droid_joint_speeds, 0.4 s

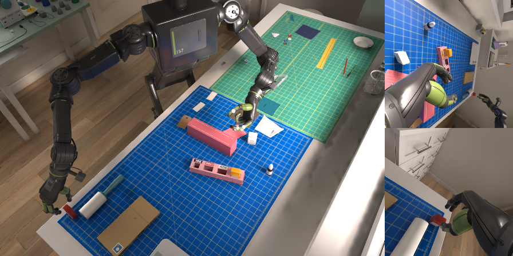R joints 66 77 -78 65 -123 57 -116, 459 -693 110, 0 1 -100, 45 -89 -1, 37, tips 15 21 125, 24 72 125, 6 72 125, -10 40 66, -22 39 60. L joints 23 34 -32 115 68 -53 108, 451 13 189, -1 -100 1, -65 1 76, 36, tips 15 -21 124, 24 -72 125, 6 -72 125, -10 -40 66, -22 -39 60. Torso joints 405. Base. Camera 1107 -429 1102, -59 24 -77, 43 90 -5

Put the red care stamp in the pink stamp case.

[-0.19, -0.05, -0.07, -0.09, -0.01, -0.24, 0.12, 0.74, 0.000, 0.018, -0.003, 0.000, -0.012, 0.000, 0.000, -0.013, 0.000, 0.000, 0.000, 0.000, 0.000, 0.000, 0.000, 0.00, 0.00, 0.00, 0.00, 0.00, 0.00, 0.00, 0.62, 0.000, 0.000, 0.000, 0.000, 0.000, 0.000, 0.000, 0.000, 0.000, 0.000, 0.000, 0.000, 0.000, 0.000, 0.000, 0.000, 0.000, 0.000, 0.000]
